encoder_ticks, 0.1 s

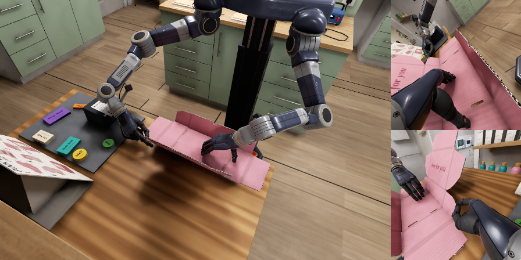R joints 47 73 -94 43 139 -71 -37, 564 -230 885, -38 60 -71, 84 53 0, 0, tips 33 78 95, 29 110 121, 6 40 64, -10 38 59, -22 37 55. L joints 33 54 -65 78 78 -76 -57, 514 66 874, 9 -3 -100, -4 100 -3, 96, tips 15 14 122, 21 -106 124, 4 -107 125, -13 -107 122, -28 -103 103. Torso joints 565. Base. Camera 1065 196 1609, -62 -27 -73, -44 90 4
2582,2873,979,2539,3630,1238,1626,0,33,78,95,29,110,121,6,40,64,-10,38,59,-22,37,55,2422,2661,1308,2937,2934,1181,1396,96,15,14,122,21,-106,124,4,-107,125,-13,-107,122,-28,-103,103,565,0,0,2048

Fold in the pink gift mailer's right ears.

2580,2873,980,2536,3630,1237,1626,0,33,79,95,28,109,122,5,40,64,-10,37,59,-21,37,55,2416,2653,1302,2914,2935,1182,1377,90,12,8,123,21,-105,124,6,-100,128,-13,-106,121,-29,-104,103,564,0,0,2048
